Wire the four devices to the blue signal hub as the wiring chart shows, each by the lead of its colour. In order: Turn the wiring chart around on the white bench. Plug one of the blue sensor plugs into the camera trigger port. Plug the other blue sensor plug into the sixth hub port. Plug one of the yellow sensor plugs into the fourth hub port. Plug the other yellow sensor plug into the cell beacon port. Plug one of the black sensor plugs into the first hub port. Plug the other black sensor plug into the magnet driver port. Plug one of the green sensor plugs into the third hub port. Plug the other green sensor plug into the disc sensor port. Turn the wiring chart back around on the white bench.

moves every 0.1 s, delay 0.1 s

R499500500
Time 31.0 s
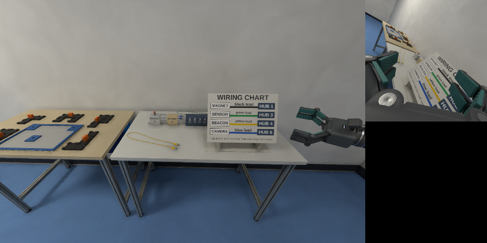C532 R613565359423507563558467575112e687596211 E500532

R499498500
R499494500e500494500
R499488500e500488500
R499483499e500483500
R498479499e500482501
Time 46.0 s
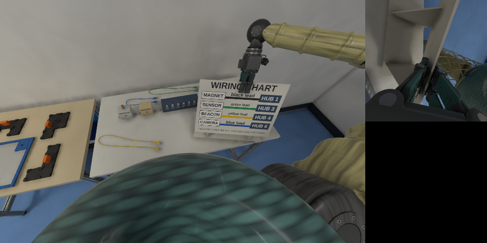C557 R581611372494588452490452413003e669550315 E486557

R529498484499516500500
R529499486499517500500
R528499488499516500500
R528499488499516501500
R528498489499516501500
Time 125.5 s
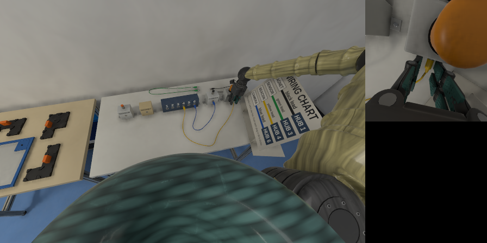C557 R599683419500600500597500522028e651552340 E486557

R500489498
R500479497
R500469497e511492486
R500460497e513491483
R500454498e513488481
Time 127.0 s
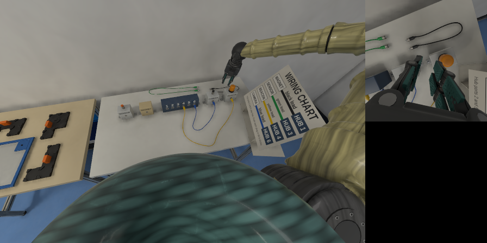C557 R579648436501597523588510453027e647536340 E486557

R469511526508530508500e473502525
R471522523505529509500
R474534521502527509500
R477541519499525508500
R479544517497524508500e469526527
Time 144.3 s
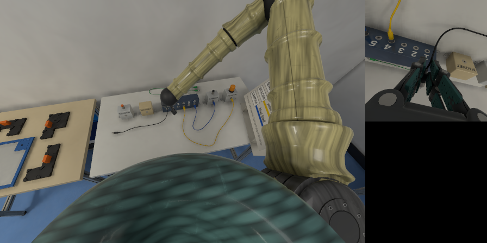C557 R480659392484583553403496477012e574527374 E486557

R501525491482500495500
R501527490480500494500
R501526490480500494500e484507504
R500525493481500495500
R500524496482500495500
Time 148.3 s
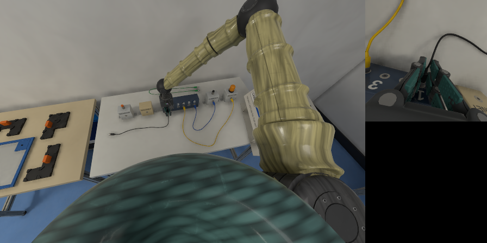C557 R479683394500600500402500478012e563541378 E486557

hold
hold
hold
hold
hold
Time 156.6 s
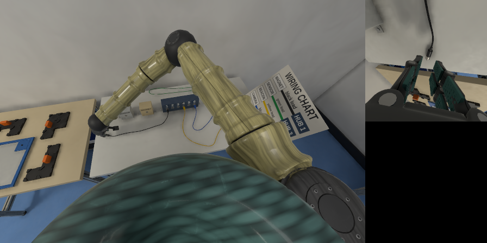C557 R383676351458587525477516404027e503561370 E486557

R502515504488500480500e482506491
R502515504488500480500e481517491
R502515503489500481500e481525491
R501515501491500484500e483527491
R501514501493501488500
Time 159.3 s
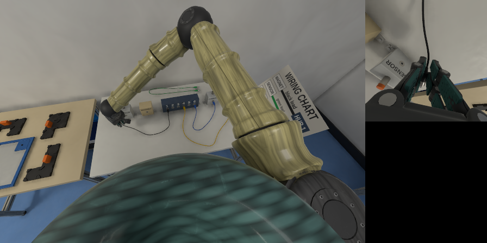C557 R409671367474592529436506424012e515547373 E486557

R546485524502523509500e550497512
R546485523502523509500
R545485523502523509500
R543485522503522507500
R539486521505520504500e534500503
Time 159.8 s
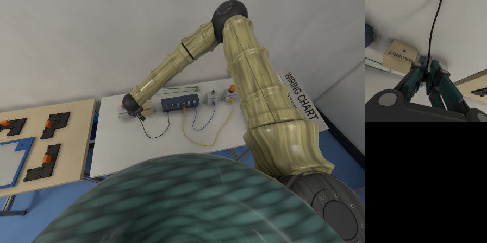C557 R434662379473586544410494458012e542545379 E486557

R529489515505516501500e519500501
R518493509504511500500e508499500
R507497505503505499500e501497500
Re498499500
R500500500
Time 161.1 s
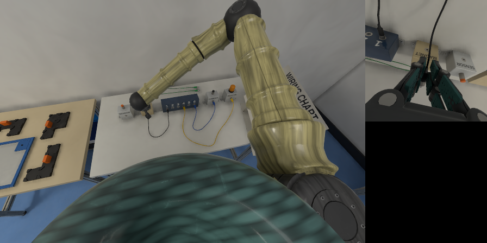C557 R445658385481582554403494476012e552544379 E486557

R500505498496500499500
R500512496492500497500
R500520493487500495500
R500526491482500494500
R500528490480500494500
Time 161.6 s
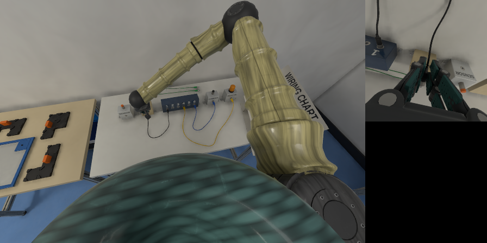C557 R445665383486590542403495477012e551546380 E486557

R500528491481500494500e497521503
R501527493481500494500e497526503
R500526496482500494500e498529503
R498521503485500495500
R497516509489500496500
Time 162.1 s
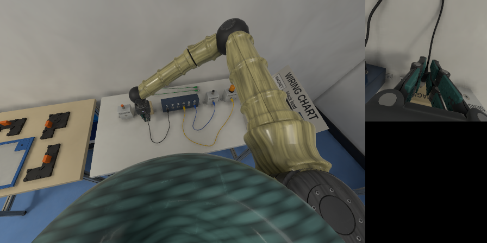C557 R445680379497600508402499478012e549557381 E486557

R498509511494500498500
R498504509
R498500508
R499500506
R499500506
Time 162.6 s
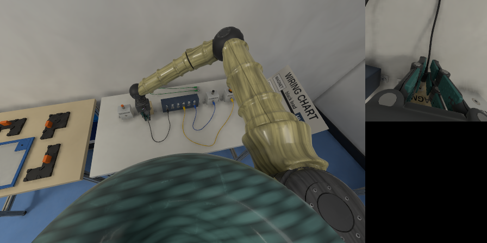C557 R444683384500600500402500479012e547563381 E486557

R498499507
R498500509
R497500511e499503500
R497500512e500503500
R497500510e499501500
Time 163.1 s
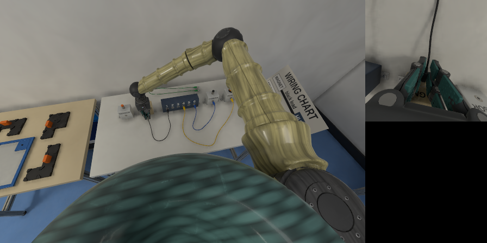C557 R444683387500600499402500479012e547564382 E486557

Re499500500
hold
R498500507
R499500505
R499500502
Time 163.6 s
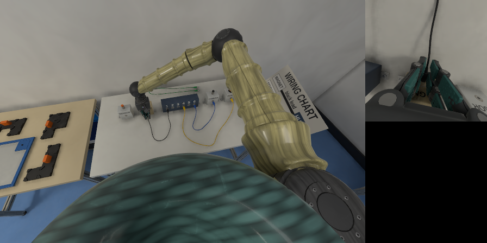C557 R444683387500600499402500479012e546565382 E486557

R500500500
hold
hold
R500500499
R500500498
hold
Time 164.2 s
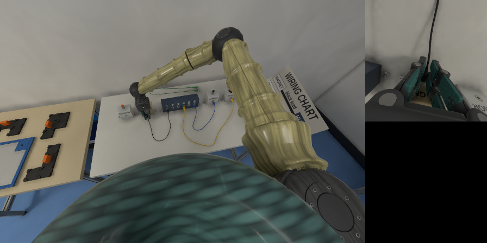C557 R444683387499600500402500479012e547564381 E486557

hold
hold
hold
R500499499
hold
R500500500500500500515
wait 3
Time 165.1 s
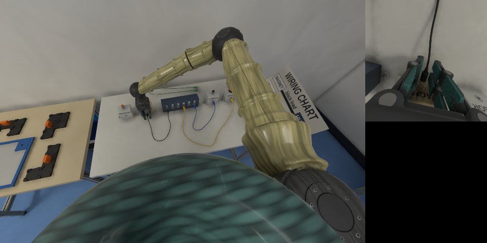C557 R444683387499600500402500478028e547564381 E486557

R499499499
R500494499
R500488498e504494500
R500478497e507490500
R501469496e507481499
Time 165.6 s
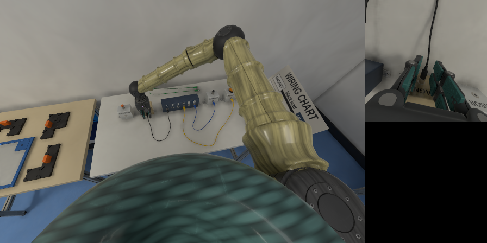C557 R444680386499600500402500478027e548562381 E486557

R502459498e508473498
R503455499500499499500e513474498
R511459506502494500500
R521470511505488501500
R534483519509482501500e535480496
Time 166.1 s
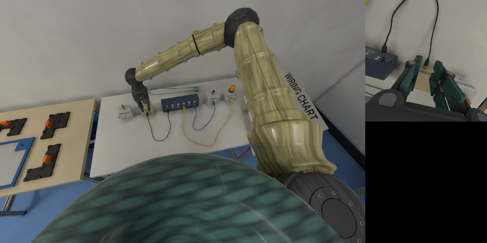C557 R447659387499600503404500473027e554550380 E486557

R544493524512477500500e542484495
R548499527513474499500e544488494
R549499527514473497500e544487492
R548500526514474496500e542488491
R548499527515474495500e542490490
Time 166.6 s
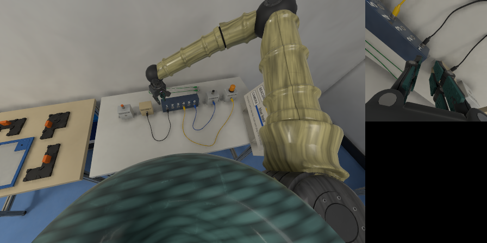C557 R471655400494597525426512434027e576540377 E486557

R549499527515475494500
R549500527515475493500
R548501526515476491500e537491486
R548502526515478490500e535494486
R548505526513480488500e529495488
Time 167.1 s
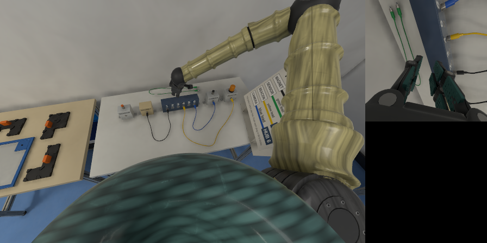C557 R495656414490589545462538416027e598535371 E486557

R548506526511482487500e524495489
R546508525509484486500e518495491
R542508523508486487500
R531506517506490490500
R521504511504493493500
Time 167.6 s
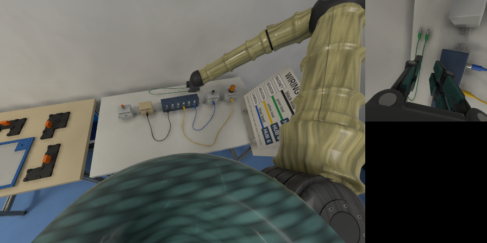C557 R523660428493581559504559420027e610533365 E486557

R509501505502497496500
R502500501
hold
hold
R499500500500500500500e506507499
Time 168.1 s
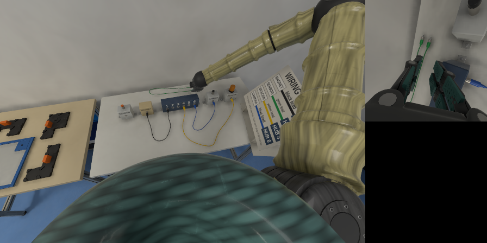C557 R526660430494579561511561421027e611532364 E486557

Re517518497
Re522525496
Re521528496
Re521528495
Re521528494
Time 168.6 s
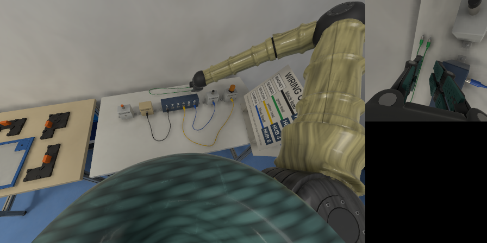C557 R526661430494580560511561421027e619541363 E486557

R499499500e519528494
Re517528494
Re513521495
hold
hold
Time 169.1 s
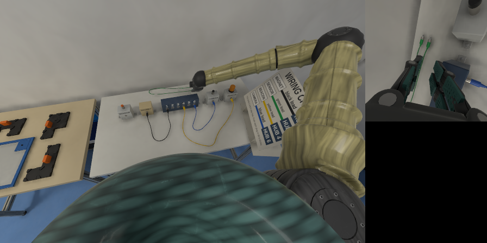C557 R526661430494580560511561421027e627555360 E486557

hold
hold
hold
R501504504497500500500
R501509510493500499500
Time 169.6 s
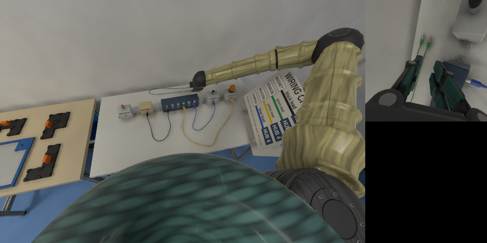C557 R526661430494580560511560421027e628556360 E486557

R501517519487500498500
R503524526482501498500e474498515
R503528530479501498500e470504517
R504529531478501498500e468513518
R503528531478501498500e465523519
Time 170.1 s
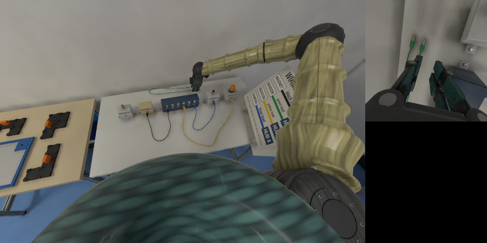C557 R528672443497594534511534407027e617555366 E486557

R503528530478501498500
R502527525482501499500
R501523519487500499500
R501519510492500499500
R500514504
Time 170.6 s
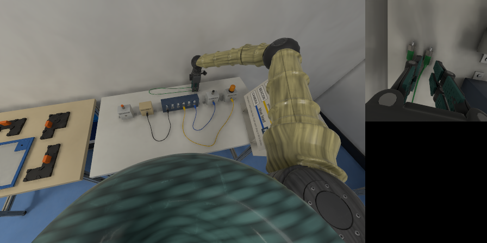C557 R530686456500600503511503401027e599570374 E486557

R500510501
R499506499
R500503499
R500500499500500500472
hold
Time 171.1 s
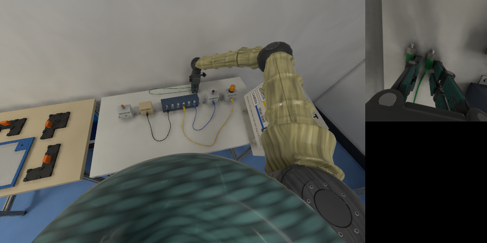C557 R530691457500600500510500401027e595574376 E486557

hold
R499500500
hold
hold
hold
R500496500e503501499
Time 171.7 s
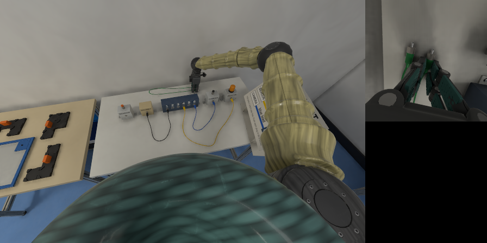C557 R530691457500600500510500401012e595574376 E486557

R500491500e504498499
R500484499e505492499
R500478499e505486499
R500472500e506486499
R500468500e508483497
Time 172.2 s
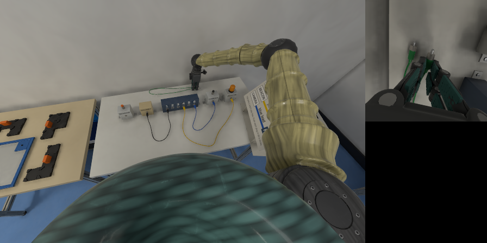C557 R530684457500600500510500401012e597571375 E486557

R500465499e508481497
R500461500e507479497
R499455500500498500500e508477496
R499451500501496500500e510474494
R500444502503493500500e513472492
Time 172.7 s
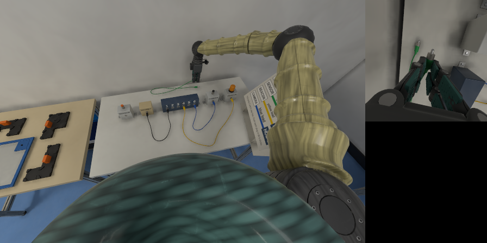C557 R530662457500600501512501401012e602559373 E486557

R500438504505488500500e515471490
R500434504508483499500e516468488
R501431505510480499500e518468486
R501430505510478498500e517469485
R501431505510478497500e515471485
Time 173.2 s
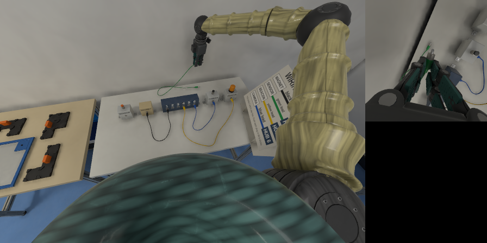C557 R531628460499599515540514409012e610543367 E486557

R500431506511478496500e513474486
R501431506511478496500e512475486
R501431506511478495500e510475486
R500431505511479494500e508476486
R501431505512479492500e506476487
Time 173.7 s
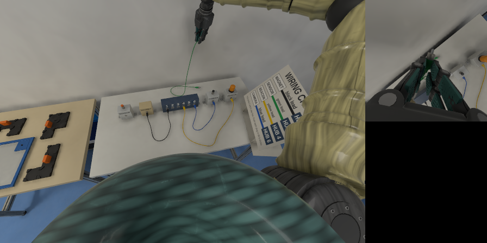C557 R531590463496594533574525438012e617529359 E486557

R501431506512479492500e505477487
R500430506512480491500e503478488
R500431505511480491500e502479489
R501431505512481490500e500478489
R501430506512481489500e499479489
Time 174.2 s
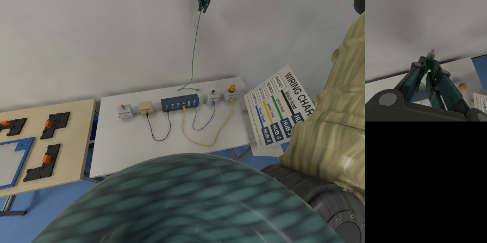C557 R532553466494586551595520476012e620516353 E486557

R500430505512481488500e497480490
R500431505512482488500e496480490
R500434505512485488500e494480491
R500438504511487489500e492481493
R499445503508490492500e491483494
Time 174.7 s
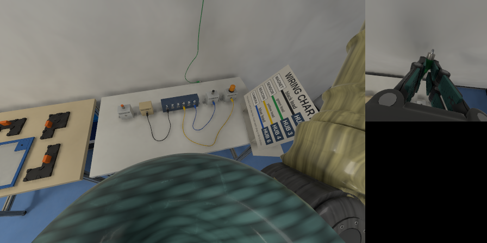C557 R533516469493574566599500510012e618505347 E486557

R500451502505494495500e489485496
R500460501e489487498
R499470500501499499500e489489499
R499481500e492493499
R499487499e495496499
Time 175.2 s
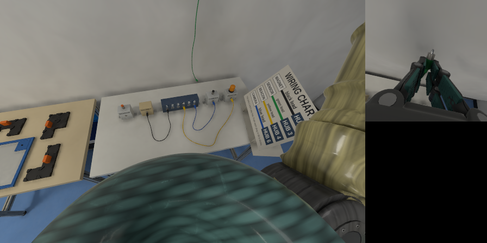C557 R533494470492571570598492519012e612497346 E486557

hold
hold
hold
R499499500
hold
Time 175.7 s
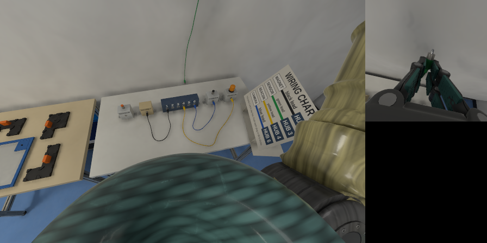C557 R533492469492571570598492518012e611496345 E486557

hold
hold
hold
hold
hold
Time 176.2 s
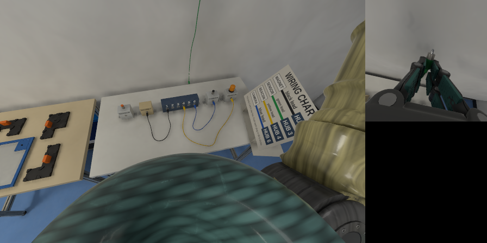C557 R533492470492571570598492518012e611496345 E486557

hold
hold
hold
hold
hold
